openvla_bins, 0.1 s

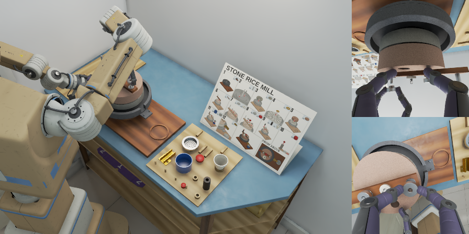R -187 -153 1420, 2 64 77, 48 67 -57, 22, tips 0 -20 145, 0 19 146. L -298 -129 1453, 69 5 72, -52 -65 55, 50, tips 0 33 146, 0 -33 146. Base. Camera 1229, 0 -64 -77

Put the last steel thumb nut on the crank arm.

128 129 129 128 128 128 15 128 128 128 128 128 128 128 128 128 128 128 128 101 128 128 128 128 128 128 128 128 128
